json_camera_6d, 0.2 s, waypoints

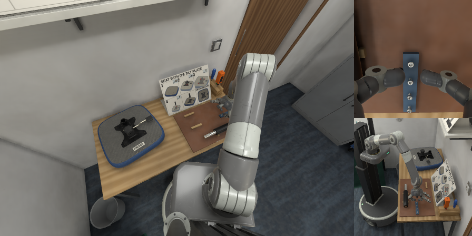R 362 -43 1059, -2 51 86, -41 -79 46, 20, tips 0 -23 157, 30 125 157, 0 20 160, -30 125 157. Base. Head 5 57. Camera 930, 0 -54 -84
{"arm": {"position": [0.362, -0.043, 1.059], "rotation": [-0.910, 0.347, -0.225, -0.413, -0.787, 0.457], "gripper": 0.020, "thumb": [0.000, -0.023, 0.157], "index": [0.030, 0.125, 0.157], "middle": [0.000, 0.020, 0.160], "ring": [-0.030, 0.125, 0.157]}, "base": [0.000, 0.000, 0.000], "head": [0.088, 1.003]}

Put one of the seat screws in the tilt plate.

{"arm": {"position": [0.362, -0.041, 1.061], "rotation": [-0.910, 0.347, -0.225, -0.413, -0.787, 0.457], "gripper": 0.020, "thumb": [0.000, -0.023, 0.157], "index": [0.030, 0.125, 0.156], "middle": [0.000, 0.020, 0.160], "ring": [-0.030, 0.125, 0.157]}, "base": [0.000, 0.000, 0.000], "head": [0.088, 1.003]}
